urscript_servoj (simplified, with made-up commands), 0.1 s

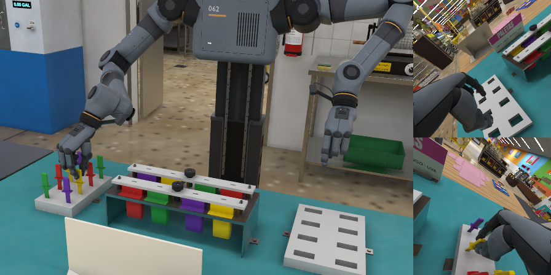R joints 11 46 -33 99 10 -67 71, 572 -336 98, 0 0 -100, 87 -49 0, 0, tips 16 35 124, 24 54 125, 6 44 74, -13 40 66. L joints 25 105 -66 131 20 -29 81, 462 337 197, 1 0 -100, -100 8 -1, 26, tips 17 -17 123, 26 -76 125, 6 -43 74, -13 -40 67. Torso joints 842. Base. Camera 1538 260 622, -91 -22 -35, -25 97 4
right: servoj([0.1864, 0.8073, -0.5685, 1.7214, 0.1698, -1.1675, 1.2344])
right: rq_move(255)
right: set_thumb([0.016, 0.035, 0.124])
right: set_index([0.024, 0.054, 0.125])
right: set_middle([0.006, 0.044, 0.074])
right: set_ring([-0.013, 0.040, 0.066])
left: servoj([0.4291, 1.8323, -1.1502, 2.2903, 0.3538, -0.4975, 1.4099])
left: rq_move(185)
left: set_thumb([0.017, -0.017, 0.123])
left: set_index([0.026, -0.076, 0.125])
left: set_middle([0.006, -0.043, 0.074])
left: set_ring([-0.013, -0.040, 0.067])
set_torso([0.842])
set_base([0.000, 0.000, 0.0000])

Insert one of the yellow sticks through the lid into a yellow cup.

right: set_thumb([0.017, 0.046, 0.120])
right: set_index([0.023, 0.045, 0.120])
right: set_middle([0.006, 0.044, 0.072])
right: set_ring([-0.013, 0.040, 0.064])
left: rq_move(183)
left: set_middle([0.006, -0.044, 0.074])
set_base([0.000, 0.000, 0.0001])
